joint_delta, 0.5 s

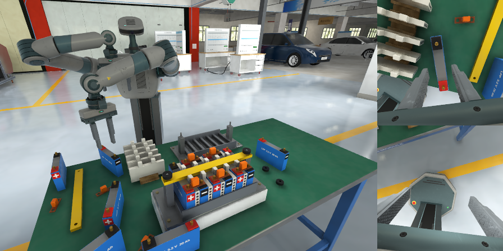R joints 107 20 -72 129 -63 97 -66, 360 -42 298, 0 0 -100, 0 -100 0, 128. L joints 108 5 -119 69 117 -73 104, 699 -1 140, 0 0 -100, 75 -66 0, 50. Torso joints 655. Base. Camera 1391 356 538, -91 0 -42, 1 100 -2

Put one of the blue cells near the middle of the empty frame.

R499500499501499499501500 L458493476499478544507500
